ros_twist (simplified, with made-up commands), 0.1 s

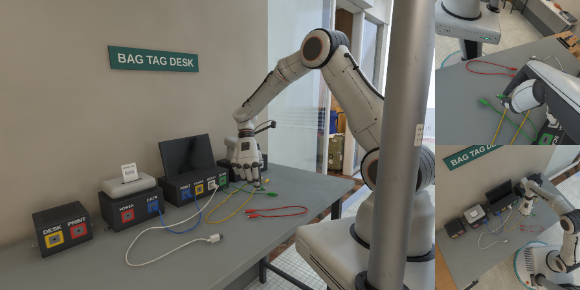R 490 159 911, 5 -23 -97, -84 51 -16, 0, tips 22 53 176, 23 78 178, 9 64 89, -14 61 80, -31 60 72. Base. Camera -342 519 1268, 95 -23 -20, -24 -97 -5

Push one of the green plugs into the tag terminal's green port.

twist: {linear: {x: 0.034, y: 0.030, z: 0.012}, angular: {x: 0.63, y: -0.63, z: 0.94}}
gripper: {position: 0.000}
thumb: {thumb_x: 0.001, thumb_y: 0.025, thumb_z: -0.010}
index: {index_x: 0.005, index_y: -0.025, index_z: -0.011}
middle: {middle_x: 0.000, middle_y: 0.000, middle_z: 0.000}
ring: {ring_x: 0.000, ring_y: 0.000, ring_z: 0.000}
little: {little_x: 0.000, little_y: 0.000, little_z: 0.000}
cmd_vel: {linear: {x: 0.000, y: 0.000}, angular: {z: 0.00}}
